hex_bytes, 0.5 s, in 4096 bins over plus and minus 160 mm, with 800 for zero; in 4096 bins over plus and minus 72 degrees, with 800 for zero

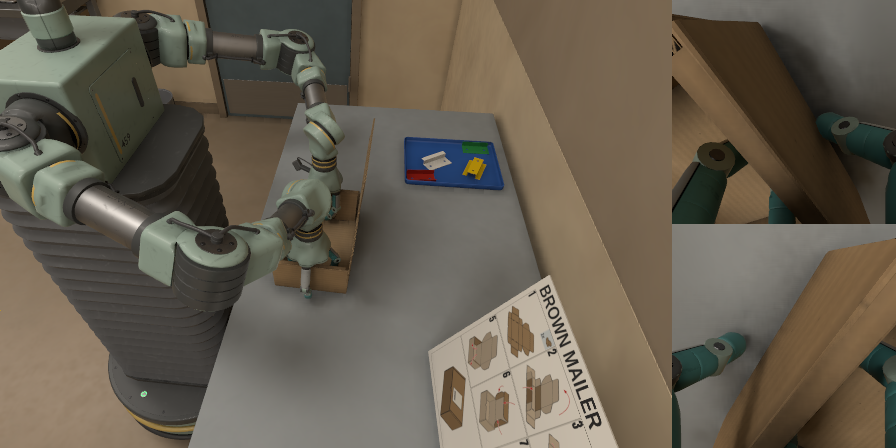R -55 783 589, 0 100 -3, 14 3 99, 66, tips 0 -40 147, 34 21 146, -35 24 147. L -29 781 800, -1 100 -8, 16 8 98, 17, tips 0 35 145, 6 -6 147, -5 -5 147. Base. Camera 802, 0 72 70, 100 0 0

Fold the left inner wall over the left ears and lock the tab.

80280E7FD8008008008518008008008008008007FD7DB7F97FF80C7FD800800800BA18007537B475F8667558A285F754800800800
